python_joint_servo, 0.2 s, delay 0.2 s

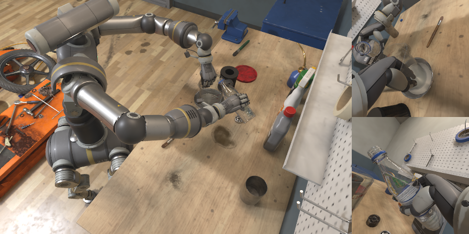R joints -42 118 35 95 120 24 -1, 751 -325 155, 67 35 -65, 70 1 72, 50, tips 13 12 104, 17 80 107, 4 70 105, -11 72 103, -23 75 92. L joints 106 0 -83 56 100 -69 -33, 665 -148 103, -1 12 -99, -5 99 12, 0, tips 13 -32 104, 18 -47 105, 4 -42 105, -10 -39 102, -22 -41 92. Torso joints 200. Camera 337 -891 919, 15 58 -80, 97 -25 0
right.servo_j([-0.737, 2.068, 0.617, 1.654, 2.094, 0.423, -0.026])
right.gripper.move(0.050)
right.move_thumb(0.013, 0.012, 0.104)
right.move_index(0.017, 0.080, 0.107)
right.move_middle(0.004, 0.070, 0.105)
right.move_ring(-0.011, 0.072, 0.103)
right.move_little(-0.023, 0.075, 0.092)
left.servo_j([1.854, -0.004, -1.441, 0.977, 1.748, -1.209, -0.583])
left.gripper.move(0.000)
left.move_thumb(0.013, -0.032, 0.104)
left.move_index(0.018, -0.047, 0.105)
left.move_middle(0.004, -0.042, 0.105)
left.move_ring(-0.010, -0.039, 0.102)
left.move_little(-0.022, -0.041, 0.092)
torso.move(0.200)

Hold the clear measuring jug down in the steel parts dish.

right.servo_j([-0.733, 2.067, 0.615, 1.656, 2.096, 0.421, -0.030])
right.gripper.move(0.036)
right.move_thumb(0.014, 0.031, 0.101)
right.move_index(0.017, 0.075, 0.107)
right.move_middle(0.004, 0.068, 0.105)
right.move_ring(-0.011, 0.072, 0.102)
right.move_little(-0.023, 0.074, 0.092)
left.servo_j([1.852, -0.003, -1.442, 0.977, 1.747, -1.209, -0.583])
left.move_thumb(0.012, -0.048, 0.098)
left.move_index(0.017, -0.040, 0.102)
left.move_middle(0.003, -0.039, 0.104)
left.move_ring(-0.010, -0.037, 0.101)
left.move_little(-0.022, -0.040, 0.092)
